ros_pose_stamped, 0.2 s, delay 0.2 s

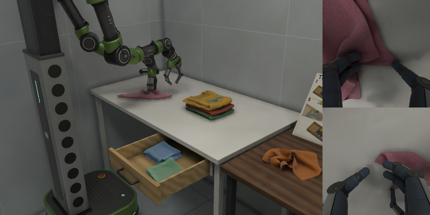R 568 -141 877, -4 7 -100, -95 29 6, 26, tips 0 -22 145, 12 21 147, -12 21 146. L 523 8 801, -5 -4 -100, 80 59 -7, 64, tips 0 41 145, 12 -41 147, -12 -39 146. Base. Camera -599 -1566 1479, 55 74 -38, 79 -61 -5
right_pose: {position: {x: 0.5678, y: -0.1408, z: 0.8766}, orientation: {x: -0.593, y: 0.804, z: 0.039, w: 0.003}}
right_gripper: {position: 0.0261}
right_thumb: {thumb_x: 0.0000, thumb_y: -0.0222, thumb_z: 0.1452}
right_index: {index_x: 0.0115, index_y: 0.0210, index_z: 0.1466}
right_middle: {middle_x: -0.0115, middle_y: 0.0210, middle_z: 0.1464}
left_pose: {position: {x: 0.5235, y: 0.0084, z: 0.8007}, orientation: {x: -0.449, y: -0.893, z: 0.030, w: 0.014}}
left_gripper: {position: 0.0636}
left_thumb: {thumb_x: 0.0000, thumb_y: 0.0409, thumb_z: 0.1453}
left_index: {index_x: 0.0115, index_y: -0.0408, index_z: 0.1466}
left_middle: {middle_x: -0.0115, middle_y: -0.0388, middle_z: 0.1464}
base: {forward: 0.0000, left: 0.0000, turn_left: 0.000}

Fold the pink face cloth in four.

right_pose: {position: {x: 0.5679, y: -0.1408, z: 0.8767}, orientation: {x: -0.593, y: 0.804, z: 0.039, w: 0.003}}
right_gripper: {position: 0.0265}
right_thumb: {thumb_x: 0.0000, thumb_y: -0.0222, thumb_z: 0.1453}
right_index: {index_x: 0.0115, index_y: 0.0209, index_z: 0.1467}
right_middle: {middle_x: -0.0115, middle_y: 0.0209, middle_z: 0.1465}
left_pose: {position: {x: 0.5205, y: 0.0074, z: 0.7990}, orientation: {x: -0.449, y: -0.893, z: 0.024, w: 0.013}}
left_gripper: {position: 0.0968}
left_thumb: {thumb_x: 0.0000, thumb_y: 0.0549, thumb_z: 0.1447}
left_index: {index_x: 0.0115, index_y: -0.0564, index_z: 0.1455}
left_middle: {middle_x: -0.0115, middle_y: -0.0580, middle_z: 0.1453}
